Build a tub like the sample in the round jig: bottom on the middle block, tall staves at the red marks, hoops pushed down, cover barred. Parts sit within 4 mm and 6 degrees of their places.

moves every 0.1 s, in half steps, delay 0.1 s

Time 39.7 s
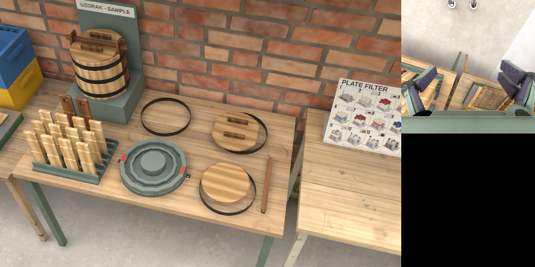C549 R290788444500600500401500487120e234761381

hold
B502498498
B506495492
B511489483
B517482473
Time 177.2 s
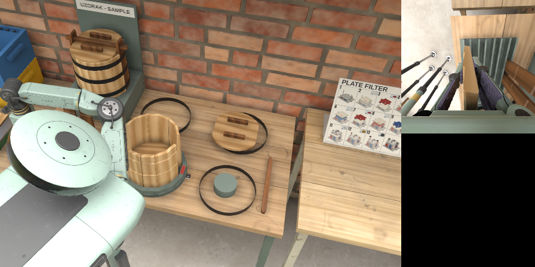C549 R342810507500600500528500596014e429764495

R608492497500540500500
R617492495499544498500
R622492495499546498500
R620492495499544498500
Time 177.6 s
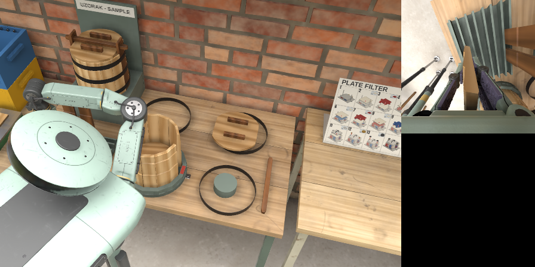C549 R364809506499600501554500584014e450761494

R621494497499544498500
R620492495499546498500
R620492495499546498500
R620492495499546498500
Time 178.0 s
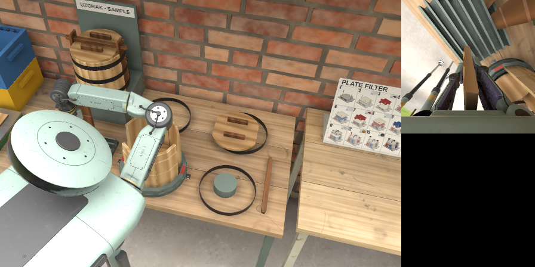C549 R388808505499600501578500563014e473758486

R618492496497544500500e596502436
R621492497497542500500e593508431
R618494496499538498500e585508427
R608498494500532497500
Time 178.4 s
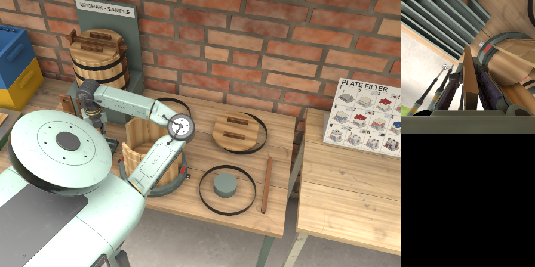C549 R412806504499600500593501537014e494758472

R591500493502526496500
R571504494500516497500
R551506495
R529514497
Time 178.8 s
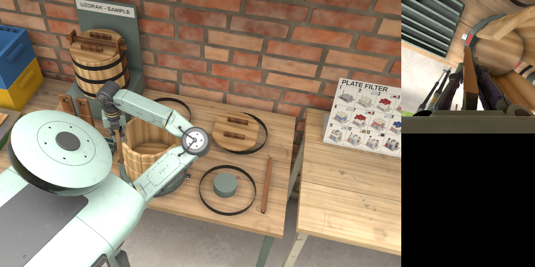C549 R430807502500600501598500522014e506759459

R510518499
R500516500
hold
R500502500
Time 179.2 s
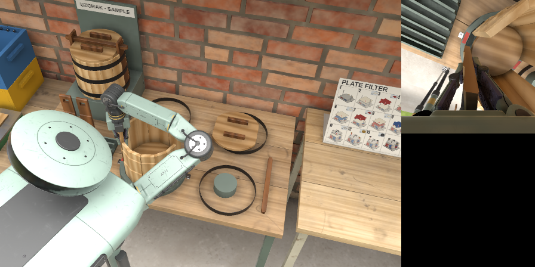C549 R432810502501600501598499522014e509762456

hold
hold
R500516494
R502532490
R504538489
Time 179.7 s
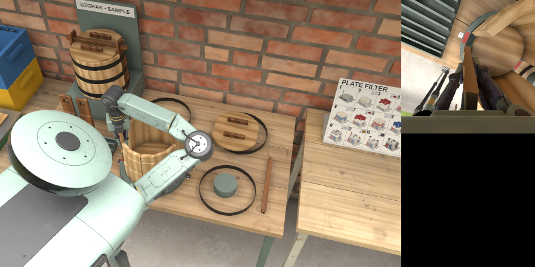C549 R432812501501600501598499522014e509762456

R503534495
R503532497
R502532499
R500532500
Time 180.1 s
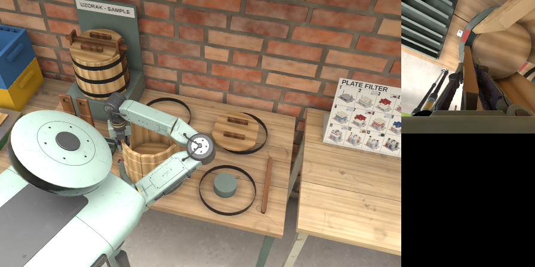C549 R433819500501600501598499522014e511765456

R499528498502500499515
R500516500
R500506500500500500500
R500500500
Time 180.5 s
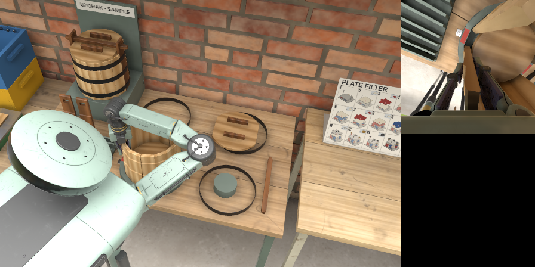C549 R433824500501600501598498522024e511767456

hold
hold
R500492500
R500456500
R500416500e492470494
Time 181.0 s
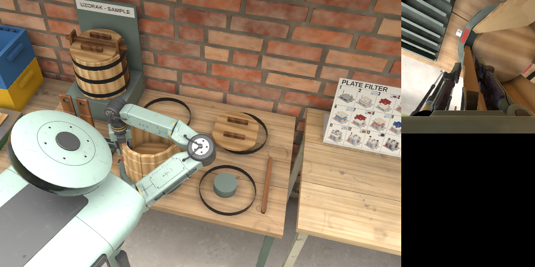C549 R433823500501600501598499522029e511767456

R500388500e486458493
R500382500e482454494
R500398500
R498420504500498500503
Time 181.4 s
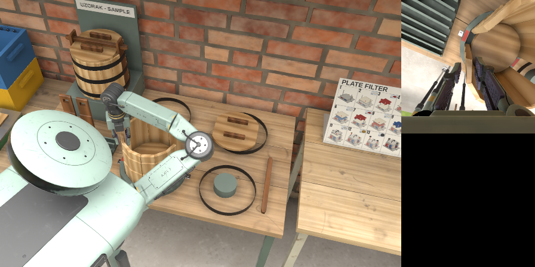C549 R433803500501600501598499522029e509759455

R487452522500494500500
R473476542500486500500
R457490566499472498500
R447490582499458498500
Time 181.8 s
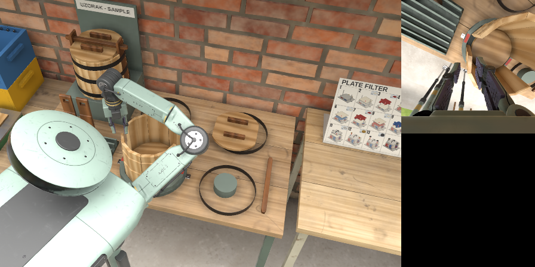C549 R430792504500600501596499526032e504754458

R442490589500448500500
R442490589501446502500
R441490590503444500500
R436490589503446500500
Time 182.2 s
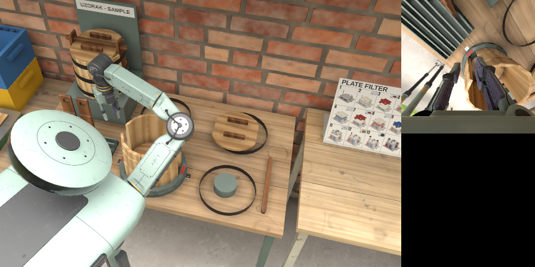C549 R419789521500600500583500556032e491756473

R427488578503444500500
R417488566501442502500
R407488548500444500500
R402490536500448500500
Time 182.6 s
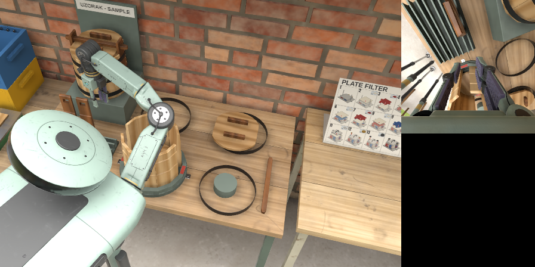C549 R405787537500600500555500584032e472757486

R417492523502458499500
R438494514503468500500
R467496507503482500500
R487500503
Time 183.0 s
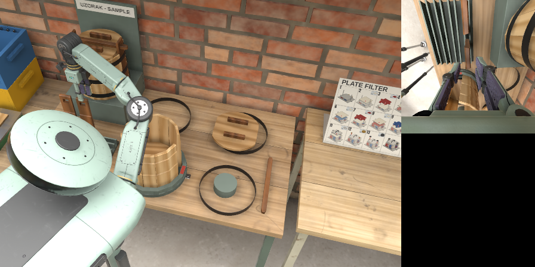C549 R388785543500600500527500596032e454757492

R497500503500498500500
hold
R500500500
hold
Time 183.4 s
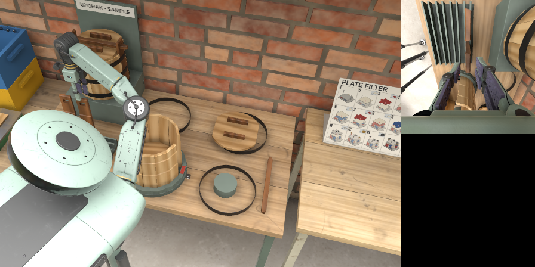C549 R386785544500600500523500597032e452757492

R500504500
R501520502501500502500
R500540503
R501562502
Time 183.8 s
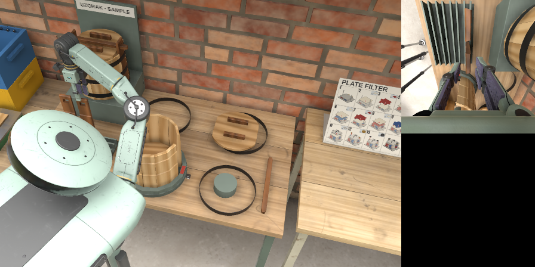C549 R386786543500600500523500597032e453758492

R498578501
R500586500
R500582500e520546512
R500562500
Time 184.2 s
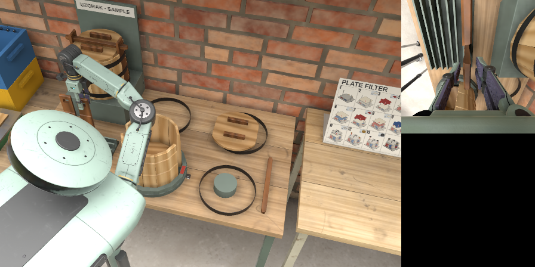C549 R386801544500600500523500597032e458765494

R500540500
R500518500
hold
hold
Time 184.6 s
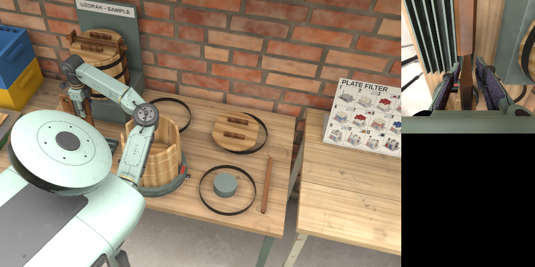C549 R386810544500600500523500597032e460770495

R500500500500500500467
hold
hold
hold
hold
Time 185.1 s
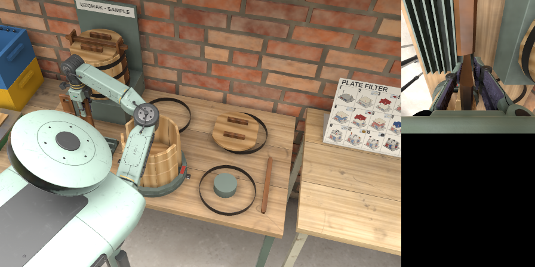C549 R386810544500600501523500597020e460770495

hold
hold
hold
R500496500
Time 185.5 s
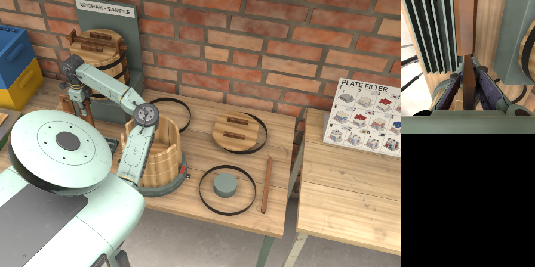C549 R386810544500600501523500597011e460770495

R500484500
R500466500
R500448500
R500438500
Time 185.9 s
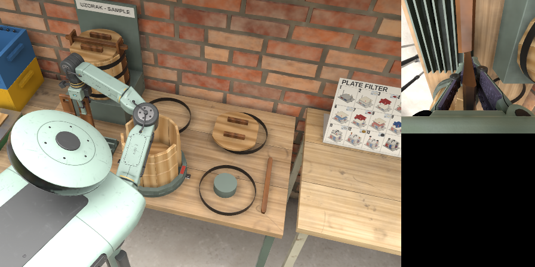C549 R386808544500600500523500597011e459769495

R500444500
R500456500
R500476500
R499488498
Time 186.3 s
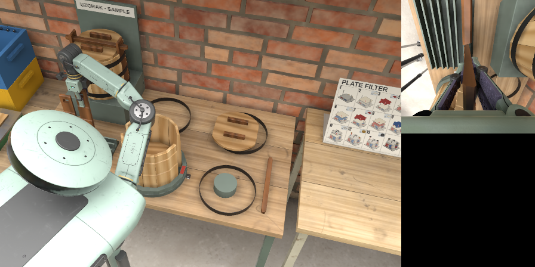C549 R387797544500600500523500597011e457764494

hold
hold
hold
R513500491500518500500
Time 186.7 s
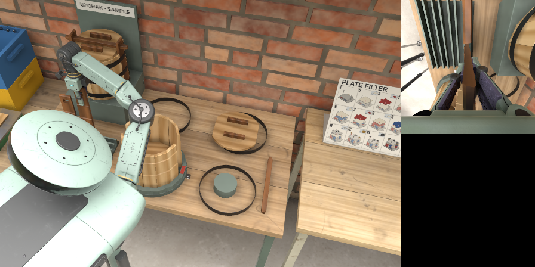C549 R386795544500600501523500597011e456763494

R529502478500538500500
R544500462500560500500
R556500452500578500500
R562502447500588500500
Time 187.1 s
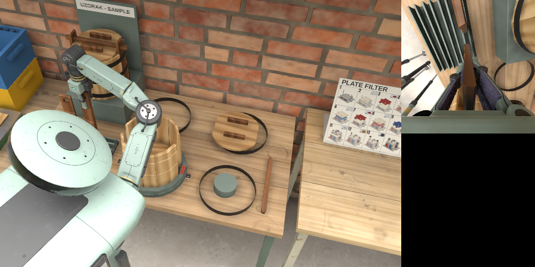C549 R393796538500600501552499585011e463762491

R564502448498588501500
R564502445497590500500
R564502445497592500500
R565502444499592498500e565474444
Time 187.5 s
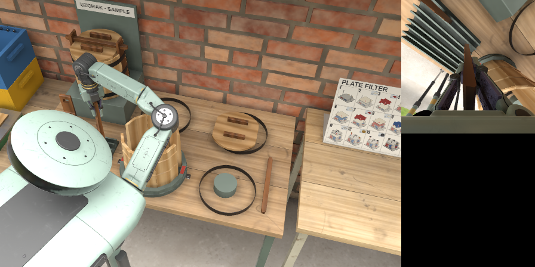C549 R405797527500600501592500539011e479757483

R565502447499588498500e562492449
R566504454499572498500e560512459
R562510465497550500500e553516463
R557512477497526500500e545512467
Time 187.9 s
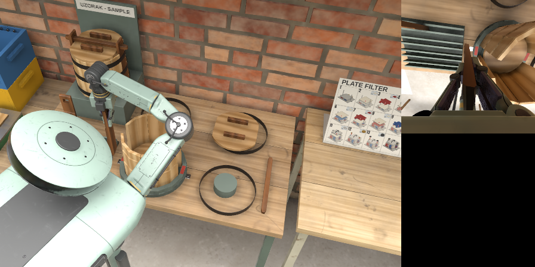C549 R419798517501600501599499484011e492756472

R548512485
R529506494
R511502498
hold
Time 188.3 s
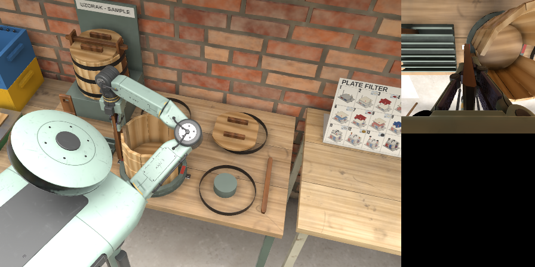C549 R427800514501600500597499477011e500758466

hold
hold
R510500497502500499500
R518502493
R525504492
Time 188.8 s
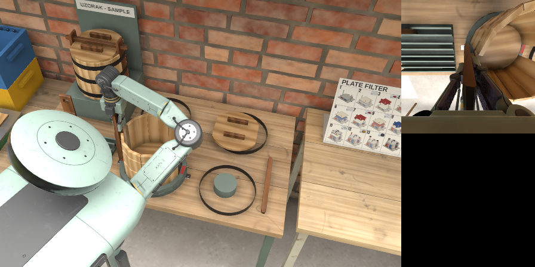C549 R428800514502600500597498477011e500758466

R523506493
R522510495
R517514496
R513522497
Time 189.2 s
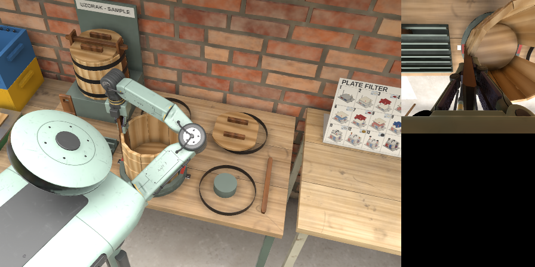C549 R432801513502600500597499477011e504759462

R504528499
R500530500
R500528500500502500518
hold
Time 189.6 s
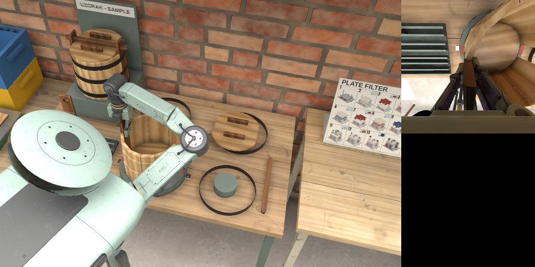C549 R433807512502600500597499477012e506762462

R500506500
hold
R500500500
hold
